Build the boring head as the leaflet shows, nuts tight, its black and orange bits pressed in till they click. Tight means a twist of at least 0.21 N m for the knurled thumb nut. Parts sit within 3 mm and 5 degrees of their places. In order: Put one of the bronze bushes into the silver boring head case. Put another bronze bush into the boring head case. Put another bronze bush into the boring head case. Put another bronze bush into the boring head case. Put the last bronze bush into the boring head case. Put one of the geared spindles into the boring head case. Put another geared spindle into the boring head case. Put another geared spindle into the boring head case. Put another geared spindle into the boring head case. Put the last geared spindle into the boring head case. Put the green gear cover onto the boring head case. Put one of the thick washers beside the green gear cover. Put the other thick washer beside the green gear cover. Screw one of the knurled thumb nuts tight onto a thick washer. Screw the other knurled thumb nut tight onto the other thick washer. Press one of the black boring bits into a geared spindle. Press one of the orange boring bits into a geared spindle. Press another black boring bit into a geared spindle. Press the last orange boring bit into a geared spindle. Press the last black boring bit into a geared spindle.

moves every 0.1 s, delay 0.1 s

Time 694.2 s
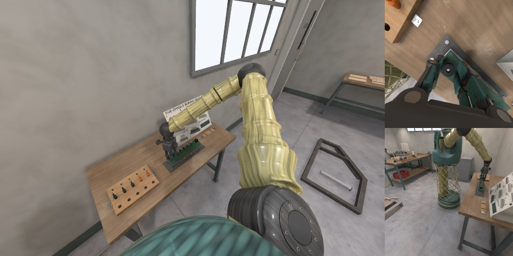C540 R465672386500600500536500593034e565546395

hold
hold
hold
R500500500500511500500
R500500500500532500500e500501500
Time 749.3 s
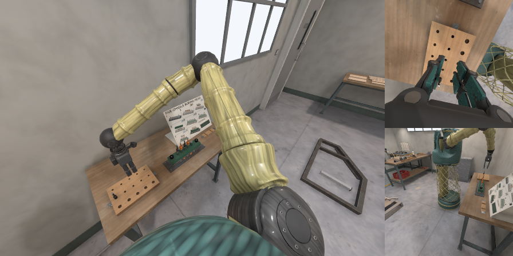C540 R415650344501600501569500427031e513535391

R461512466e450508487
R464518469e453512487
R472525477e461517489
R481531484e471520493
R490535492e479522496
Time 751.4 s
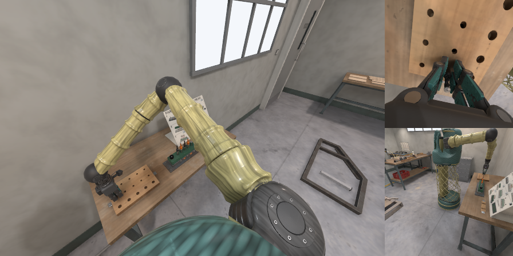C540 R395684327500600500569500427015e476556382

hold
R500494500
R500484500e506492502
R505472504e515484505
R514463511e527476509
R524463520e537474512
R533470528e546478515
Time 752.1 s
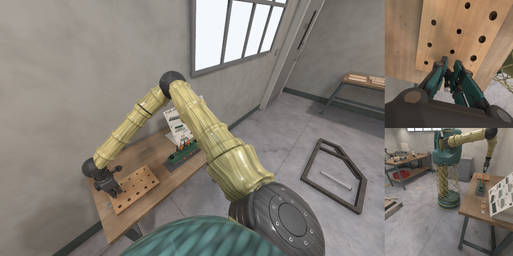C540 R398673329500600501569500427015e482550384

R538478533e552484516
R540483535e554488515
R541484535e554489512
R541484535e556490510
R541485535e558492508
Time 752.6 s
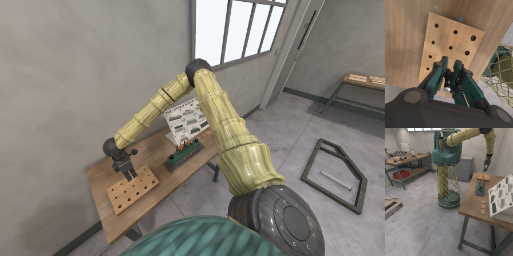C540 R417661346500600500569500427015e510541392

R541485536e559494506
R542485536e559495503
R542485536500501500500e559496500
R540484535e558499498
R540484534500500499500e557502496
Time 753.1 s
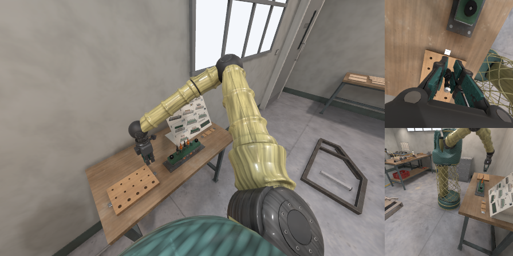C540 R439653366499600500568501427015e542538395

R540485535e554502493
R541485536e554504491
R541484536e553508490
R540484535e551509488
R540485536e548511487
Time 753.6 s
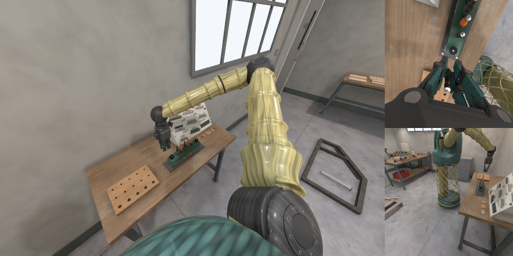C540 R461644385499600500568500427015e573541391

R541485536
R541484536
R540484535
R539487535e537518485
R538493534
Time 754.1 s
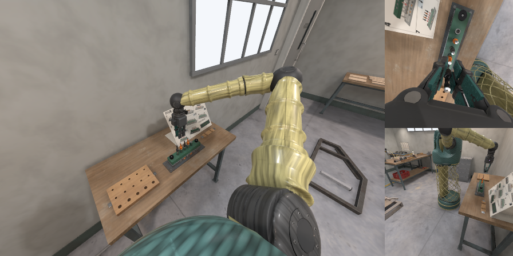C540 R483636404499600499568500427015e598547383

R532505528
R523517521
R513531512
R506541505
R502542501
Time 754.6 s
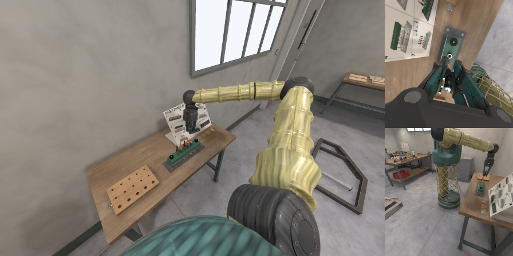C540 R498641417500600499568499427015e608555379

R501534500e496507504
R501522500
R499511500
R498504499
hold
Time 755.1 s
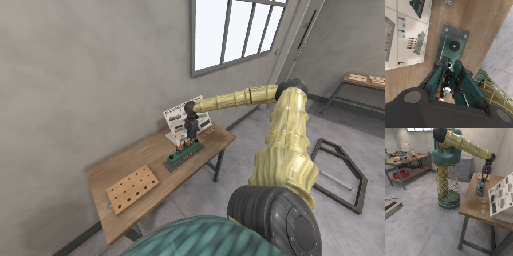C540 R498657418500600500568500427015e605558381

hold
hold
hold
R502502500
R505504499
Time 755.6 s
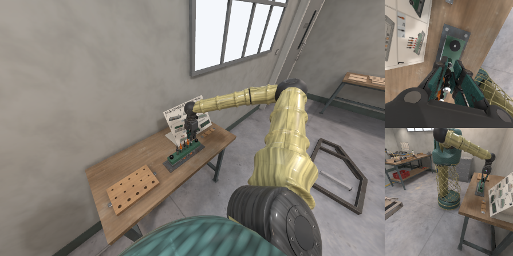C540 R498658418500600500568500427015e605558381

R504505499
R502505499
R500505499
R499505499
R499506499
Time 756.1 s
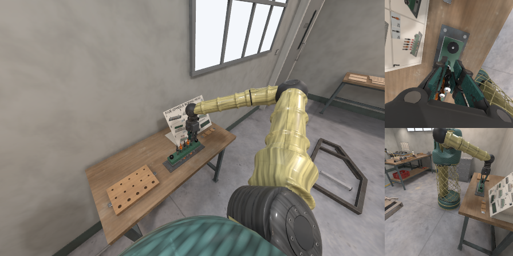C540 R500661418500600500568500427015e606559381

R500507500
R500508500
R500510499
R500510499
R500512499
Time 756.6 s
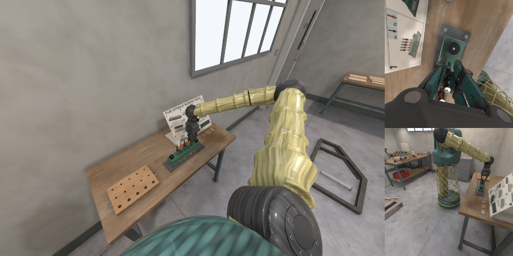C540 R500664418500600500568500427015e604559382

R500511499500500500500
hold
hold
R501504499
R501501499
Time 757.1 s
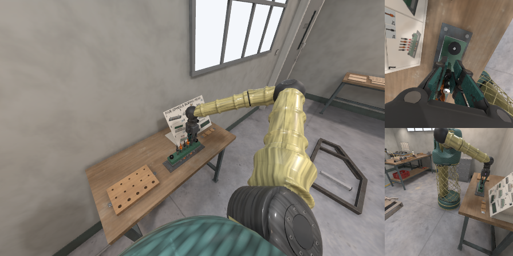C540 R500665419499600500568501427015e604559383

R501498499
R501496499
R500495499
R500496499
hold
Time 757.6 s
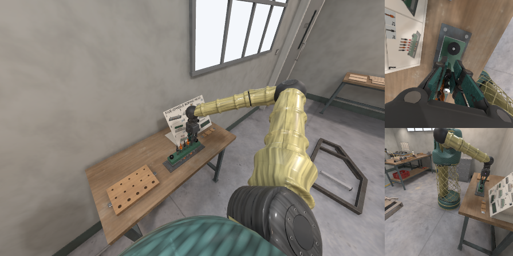C540 R500664418500600500568500427015e605559382

hold
R500499499
R500501499500500500512
hold
R499501499
hold
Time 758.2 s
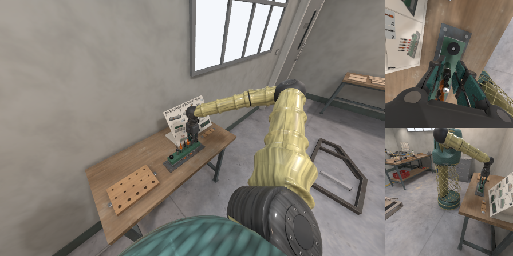C540 R500665418500600500568500427028e605559382

R499498500
R500491499e504502498
R500483499e507502496
R500475499e508499495
R499468500e507498495
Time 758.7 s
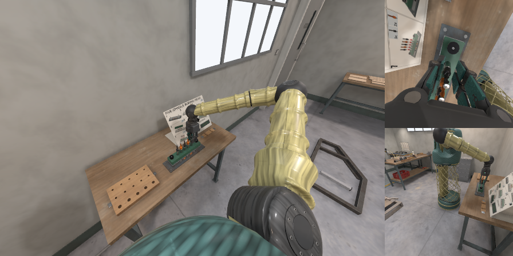C540 R500662418500600500568500427028e606559381

R499465499
R500463498500500500511
R504459494
R509457489500500499535
R516460481
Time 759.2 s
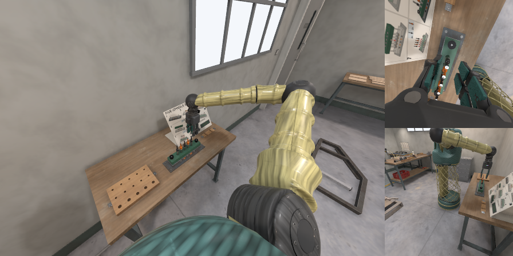C540 R501642417499600501568501427039e612558377

R520467476499500499530
R518477479
R513485486
R506493493
R501498497
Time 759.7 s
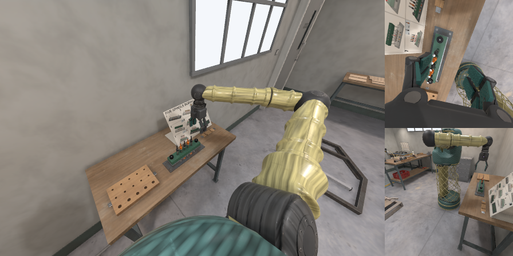C540 R510627408500600500568501427080e624566369

R500500499
R500500499500500500500
hold
hold
hold
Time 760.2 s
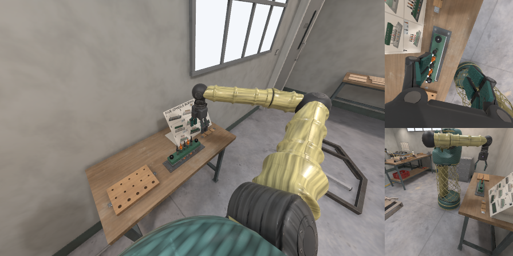C540 R510626407500600500568500427080e624567369

hold
hold
hold
hold
hold
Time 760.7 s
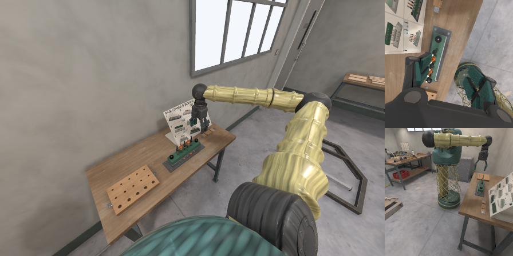C540 R510626407500600500568500427080e624567369

hold
hold
hold
hold
hold
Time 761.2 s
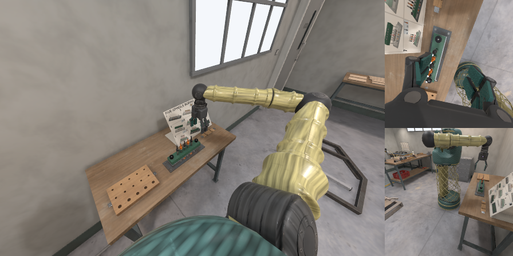C540 R510626407500600500568500427080e625567369

done
